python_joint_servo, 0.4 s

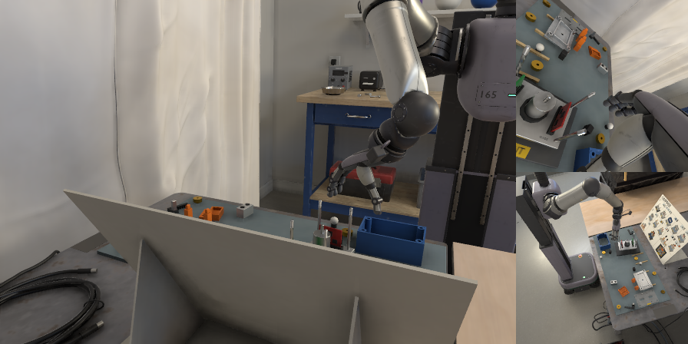R joints 124 20 20 100 115 72 -14, 437 -236 878, 1 0 -100, -48 -88 0, 81, tips 13 -18 99, 18 92 102, 3 94 102, -10 95 99. Torso joints 776. Base. Camera 1098 -103 1146, -85 -43 -31, -45 89 0
arm.servo_j([2.167, 0.351, 0.348, 1.751, 2.013, 1.263, -0.244])
arm.gripper.move(0.081)
arm.move_thumb(0.013, -0.018, 0.099)
arm.move_index(0.018, 0.092, 0.102)
arm.move_middle(0.003, 0.094, 0.102)
arm.move_ring(-0.010, 0.095, 0.099)
torso.move(0.776)
base.move(0.000, 0.000, 0.000)

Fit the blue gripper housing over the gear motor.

arm.servo_j([2.037, 0.381, 0.365, 1.772, 2.390, 1.167, 0.300])
arm.move_thumb(0.013, -0.013, 0.101)
arm.move_index(0.018, 0.091, 0.102)
torso.move(0.777)
